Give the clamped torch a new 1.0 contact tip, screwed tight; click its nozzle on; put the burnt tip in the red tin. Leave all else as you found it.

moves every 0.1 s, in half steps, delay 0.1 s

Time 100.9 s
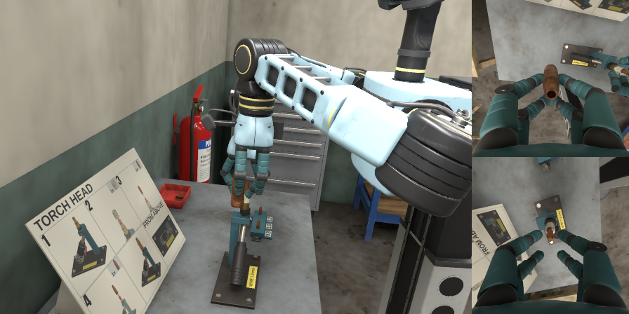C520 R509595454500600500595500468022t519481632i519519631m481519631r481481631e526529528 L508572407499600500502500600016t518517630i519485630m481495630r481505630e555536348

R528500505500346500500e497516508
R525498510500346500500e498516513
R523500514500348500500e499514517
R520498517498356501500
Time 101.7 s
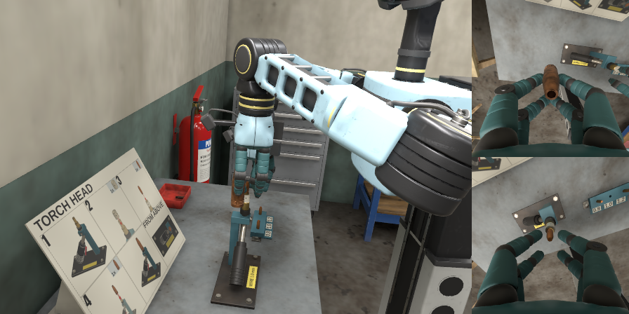C520 R515595457500600500547500588022t519481631i519519631m481519631r481481631e526533532 L508572407499600500502500600016t518517630i519485630m481495630r481505630e555536348

hold
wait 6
Rt500503499i500496499m500497499r500503499
Rt500509497i500488496m500488496r500512496
Rt500504499i500495499m500496499r500504499
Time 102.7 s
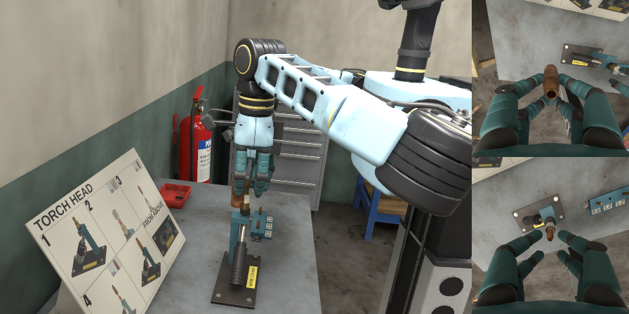C520 R515595457500600500546500589019t519482631i519517631m481518631r481482631e526533532 L508572407499600500502500600016t518517630i519485630m481495630r481505630e555536348

Rt500508497i500487495m500488496r500513496
R501500502t500502502i500504502m500500502r500501502
Rm500500502
Rt500496502m500501503r500499503
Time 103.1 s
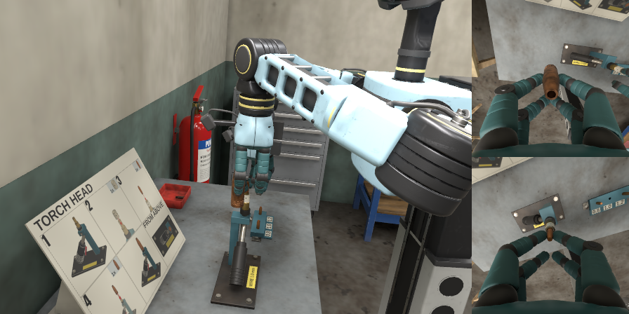C520 R515595457500600500546500589007t519488630i519511629m481509628r481492628e526533532 L508572407499600500502500600016t518517630i519485630m481495630r481505630e555536348

Rm500498501r500502501
Ri500501500m500496500r500504500
Rm500495500r500505500
Rm500496500r500504500
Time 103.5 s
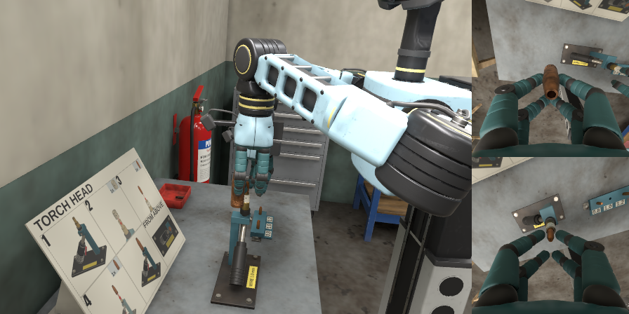C520 R515595456500600500546500589015t519484632i519516631m481509631r481492631e526533532 L508572407499600500502500600016t518517630i519485630m481495630r481505630e555536348

Rt500503499i500497499m500498499r500502499
Rt500515494i500480491m500482490r500518490
Rt500504500i500497500m500497500r500502500
Ri500503501
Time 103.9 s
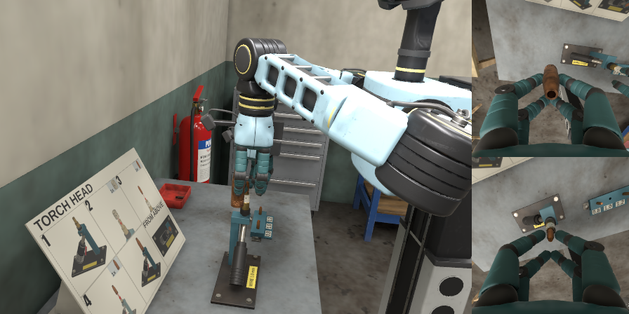C520 R515596457500600500546500589005t519489630i519511630m481506630r481495630e526533532 L508572407499600500502500600016t518517630i519485630m481495630r481505630e555536348

Rt500509496i500485493m500483491r500517491
Rt499522487i500467479m500467476r500534475
Rt499528480i500459467m500459462r500542461
Rt500527482i500461469m500460464r500540463
